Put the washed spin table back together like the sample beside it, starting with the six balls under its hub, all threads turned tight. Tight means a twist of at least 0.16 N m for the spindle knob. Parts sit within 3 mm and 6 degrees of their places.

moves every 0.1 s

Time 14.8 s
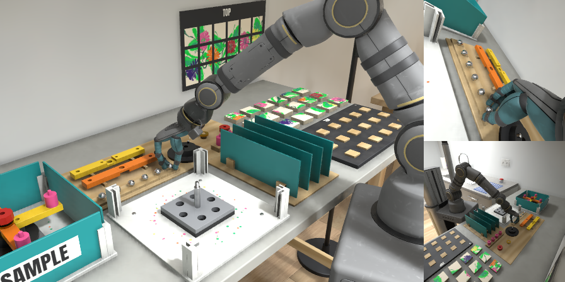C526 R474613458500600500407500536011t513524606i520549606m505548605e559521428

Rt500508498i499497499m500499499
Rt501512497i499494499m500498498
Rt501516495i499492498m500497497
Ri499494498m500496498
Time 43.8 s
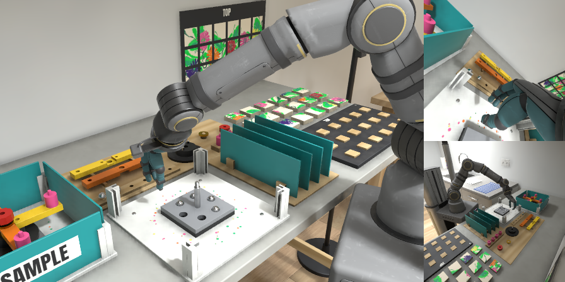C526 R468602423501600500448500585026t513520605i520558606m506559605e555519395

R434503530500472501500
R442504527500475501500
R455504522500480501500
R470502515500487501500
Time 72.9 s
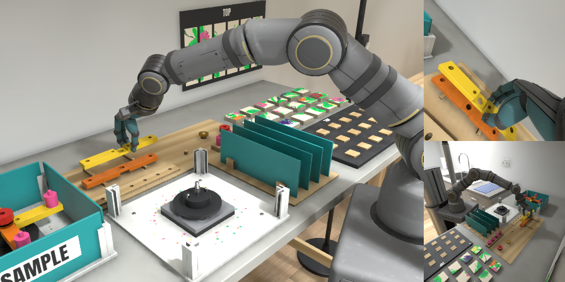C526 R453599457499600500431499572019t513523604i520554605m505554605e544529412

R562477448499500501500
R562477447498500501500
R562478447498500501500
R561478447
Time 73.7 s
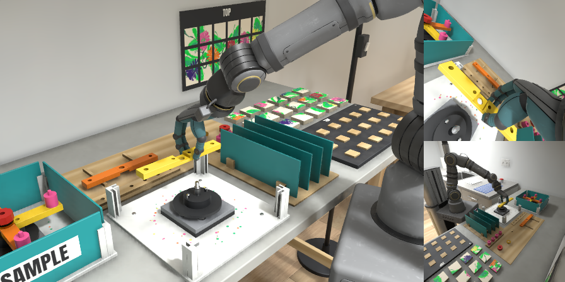C526 R490588424495600498431498572019t513523604i520554605m505554605e583507403

R523520480
R510517491
hold
R500504500
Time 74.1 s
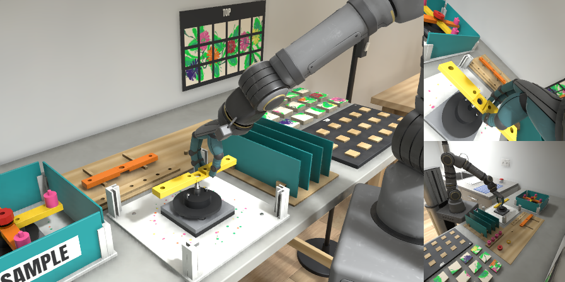C526 R496593418495600498431498572019t513523604i520554605m505554605e586507404

hold
hold
hold
hold
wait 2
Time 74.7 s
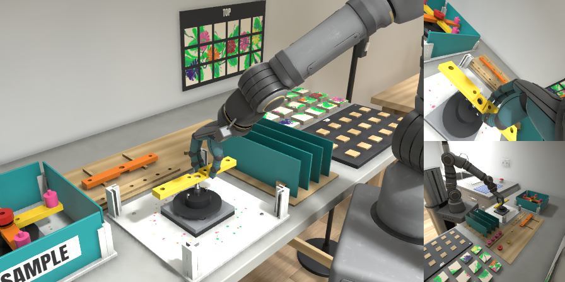C526 R496594418495600498431498572019t513523604i520554605m505554605e586507403

R500501501499500498500
R499502501499500497500
R499502502499500496500
R499503502499499496500
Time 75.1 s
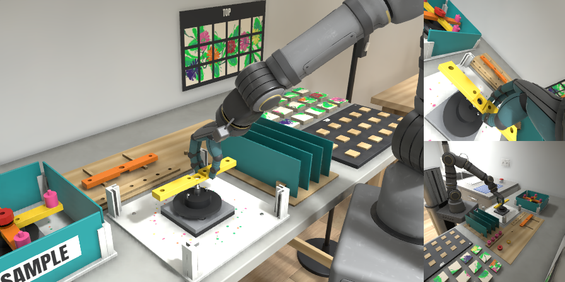C526 R496594418497600497431500572019t513523604i520554605m505554605e585507403

R499506502
R500509501
R499511501
R500512500
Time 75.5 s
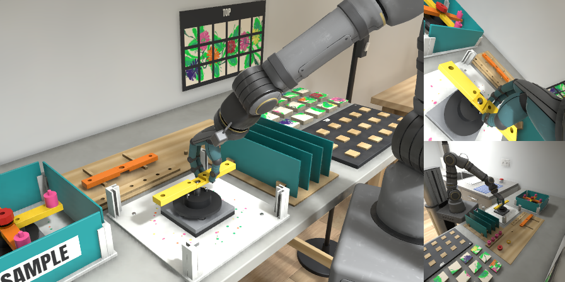C526 R496597419500600496430502571019t513523604i520554605m505554605e583507402

R500513501
R500512500
R500511501
R500510501
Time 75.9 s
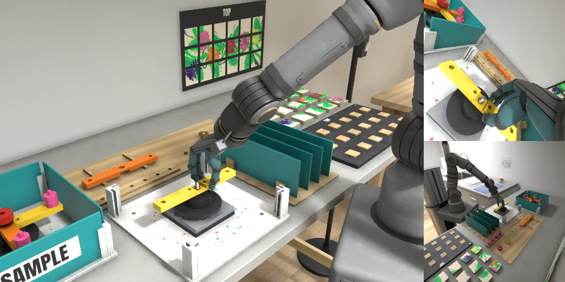C526 R496600419500600496430502571019t513523604i520554605m505554605e580508401

hold
hold
hold
hold
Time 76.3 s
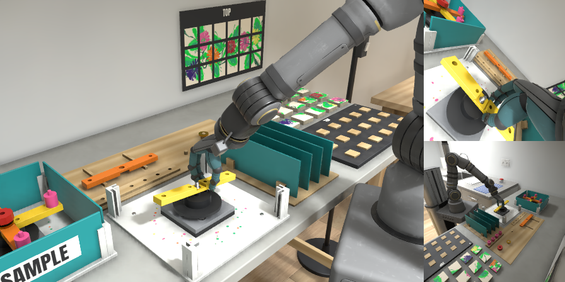C526 R496601419499600496430502571019t513523604i520554605m505554605e580508401

R500498500
R500492500
R499486500
R499483501
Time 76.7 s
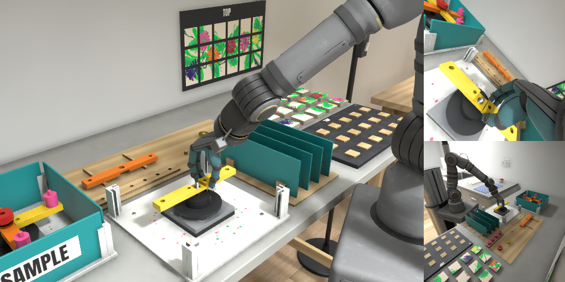C526 R496599419500600496430503571019t513523604i520554605m505554605e581508402

R500486501
hold
hold
hold
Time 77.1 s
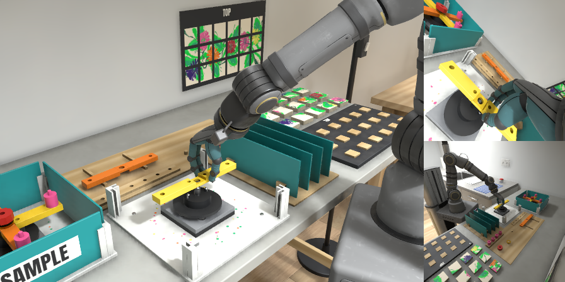C526 R496596419500600496430503571019t513523604i520554605m505554605e583507402

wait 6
R500497501501501500500
R500496500501502500500
R500499500
R500505500
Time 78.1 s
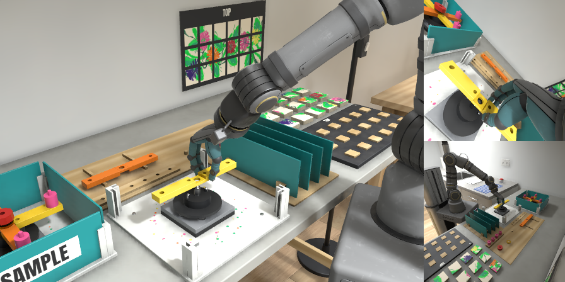C526 R496595419500600497431502572019t513523604i520554605m505554605e583507402

R500511501
R500514501
R500514501
R500513501
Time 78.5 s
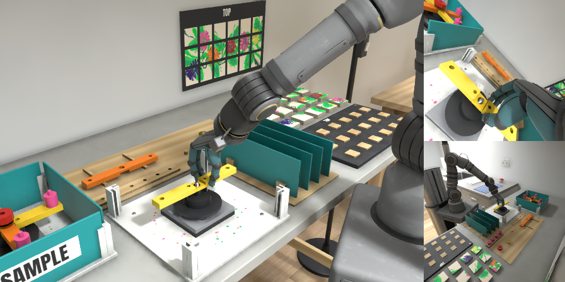C526 R496599419500600497431502573019t513523604i520554605m505554605e581508401

R500511501500498500500
R500508501500497500500
R500506501500497500500
hold
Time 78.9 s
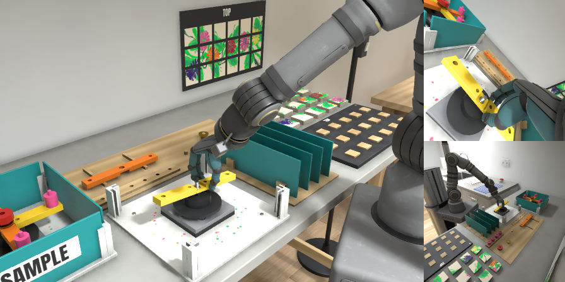C526 R496601419499600497430501571019t513523604i520554605m505554605e580508401

hold
hold
R500499501
R500492501
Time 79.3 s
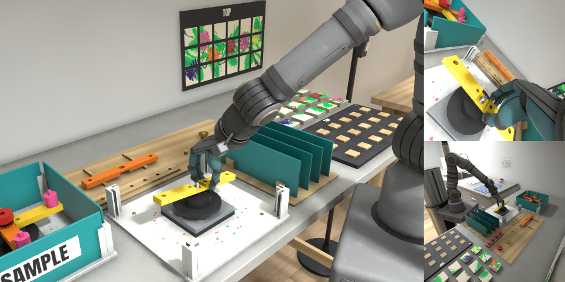C526 R496601419499600497429501571019t513523604i520554605m505554605e580508401

R500487501
R500484501t500516495i499492498
R500487501
hold
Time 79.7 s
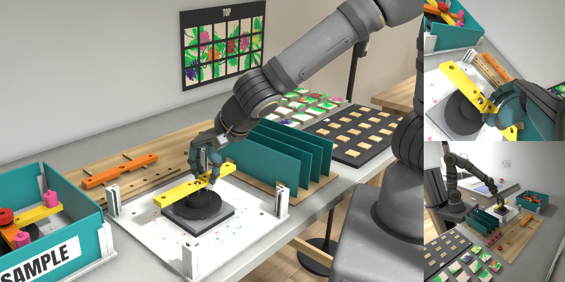C526 R496597419499600497429502571019t513523604i520554605m506554605e583507402

hold
hold
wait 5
R500498500500502500500
R500496500500504501500
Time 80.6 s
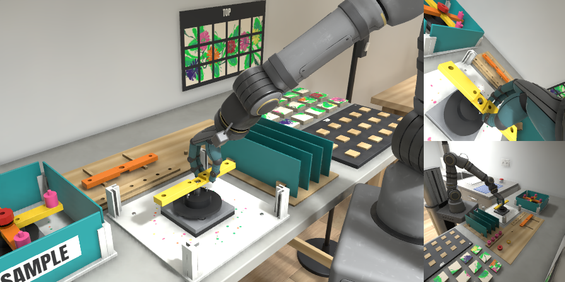C526 R496596419500600497430502571019t513523604i521554605m506554605e583507402

R500495499500505501500
R500496500501505501500
R500501500
R500507500500502500500
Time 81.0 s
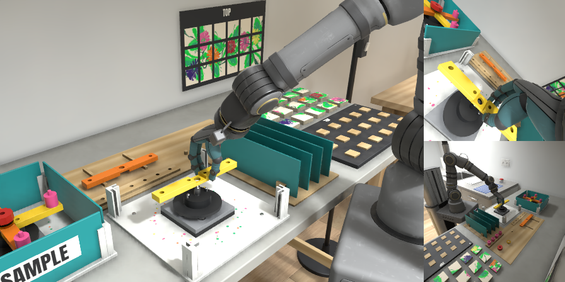C526 R496595418499600498433500574019t513523604i521554605m506554605e583507402

R500513500
R500515501
R500514501
R500513501500499500500
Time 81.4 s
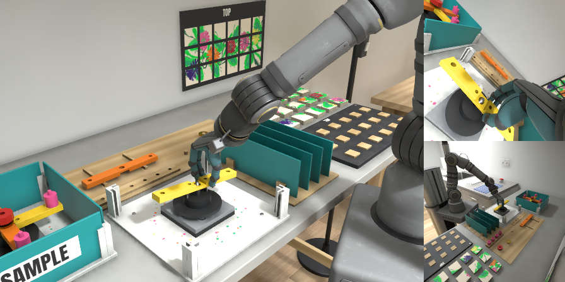C526 R496599418499600498434501575019t512523604i521554605m506554605e581508401

R499510501500497500500
R499507501500496500500
R500506501500496500500t502516495
hold
